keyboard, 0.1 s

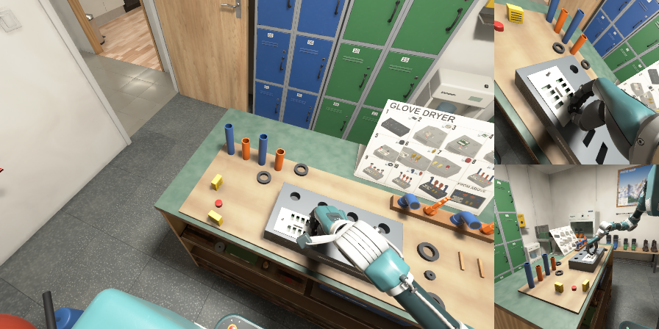R 199 630 249, 0 100 0, -1 0 100, 15, tips 10 33 123, 24 63 125, 6 63 125, -10 43 56, -22 42 51. Base. Camera 732, 0 79 62, 100 0 0

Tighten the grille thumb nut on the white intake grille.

> x15 thumb -6 -11 6 index 1 5 2 middle 0 5 3
